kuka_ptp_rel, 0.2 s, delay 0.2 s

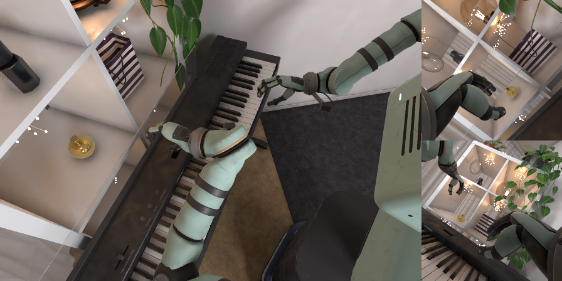R joints 108 105 -123 137 98 41 -23, 511 -218 853, 51 55 -66, 68 22 70, 33, tips 13 17 104, 18 63 106, 3 62 106. L joints 80 31 -43 115 53 -145 118, 628 94 922, 52 22 -82, -81 -16 -56, 37, tips 13 -14 104, 18 -64 106, 3 -64 106. Torso joints 98. Camera 328 261 1450, 34 -38 -86, -81 -59 -5

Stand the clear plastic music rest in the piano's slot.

END
